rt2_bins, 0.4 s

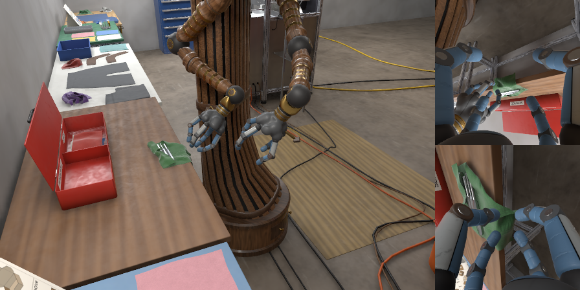R -42 -452 868, -47 -51 -72, 86 -10 -49, 43, tips 0 -32 179, 32 0 178, 0 31 179, -31 0 179. L 241 -474 932, -56 -12 -82, 71 -57 -40, 119, tips 0 70 179, 70 0 179, 0 -69 179, -69 0 179. Base. Camera 654 -1505 1599, -42 75 -51, 88 47 -3

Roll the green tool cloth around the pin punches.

0 141 131 145 135 122 128 178 128 123 128 133 128 128 128 133 128 122 128 128 128 128 128 128 128 128 99 128 128 128 128 128 128 128 128 128 128 128 128 128 128 128
